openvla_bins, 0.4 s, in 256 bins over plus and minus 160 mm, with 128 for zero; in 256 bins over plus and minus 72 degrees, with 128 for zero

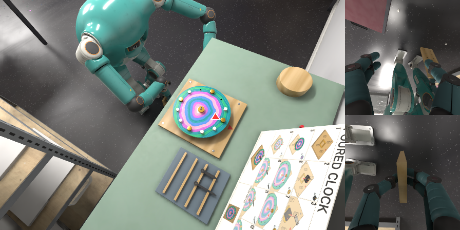R -49 -123 1503, 9 37 93, 86 44 -26, 7, tips 0 -12 145, 12 12 146, -12 12 146. L 138 -241 1475, -32 22 92, -34 88 -33, 97, tips 0 58 145, 12 -56 147, -12 -57 147. Base. Camera 1594, -10 -42 -90

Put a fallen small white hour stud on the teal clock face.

138 137 63 147 147 143 0 128 128 128 128 128 128 128 128 128 134 95 63 130 129 110 198 128 128 128 128 128 128 128 128 128 128 128 128
